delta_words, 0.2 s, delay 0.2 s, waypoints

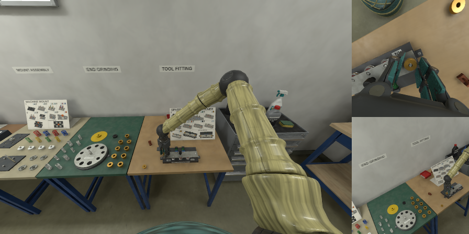R -84 750 573, 0 100 0, -77 0 63, 37. Base. Head -17 36. Camera 1699, 0 58 81, 100 0 0

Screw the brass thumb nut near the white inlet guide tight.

R right 0 ccw 48 B500500500 E501500
